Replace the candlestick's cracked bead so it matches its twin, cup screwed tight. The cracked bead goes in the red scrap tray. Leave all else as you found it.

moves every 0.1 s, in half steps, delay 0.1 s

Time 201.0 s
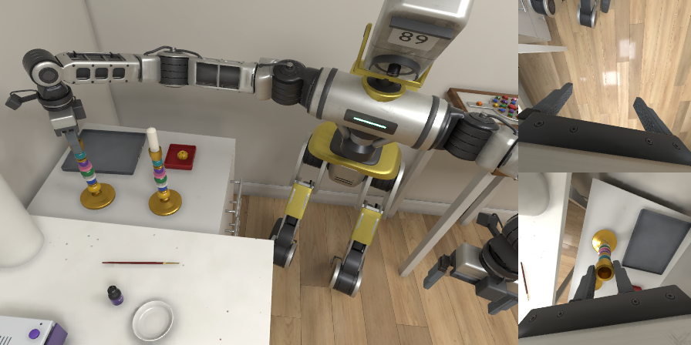C547 R399653405500600500459500591031e456618446 L612653316500600500592500462110e680609337

R500500500500596500500
R500500500500604500500
R500502500500606500500
R500502500500606500500
R500502500500608500500
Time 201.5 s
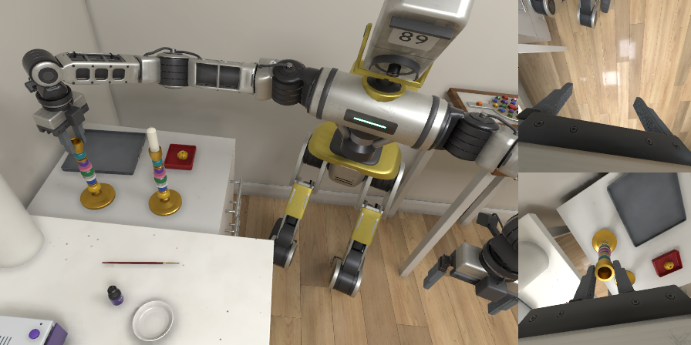C547 R399654405500600500532500595031e456619445 L612653316500600500592500462110e680609337

R500502500500608500500
R500502500500606500500
R500502500500606500500e499496504
R500502500500608500500
R500502500500608500500
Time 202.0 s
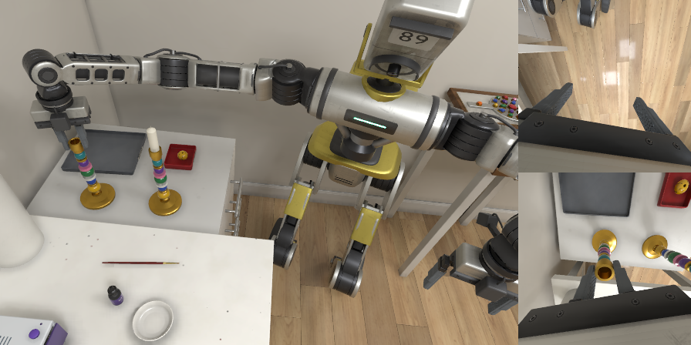C547 R399654405500600500598500518031e456619445 L612653316500600500592500462110e680609337

R500502500500606500500
R500502500500606500500
R500502500500608500500
R500502500500608500500
R500502500500606500500
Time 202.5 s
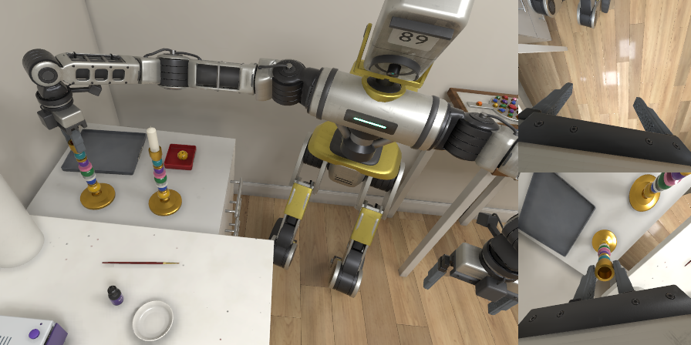C547 R399654405500600500569500428031e456619445 L612653316500600500592500462110e680609337

R501502498500606500500
R501502498500608500500
R500502500500608500500e499496504
R500502500500606500500
R500502500500606500500
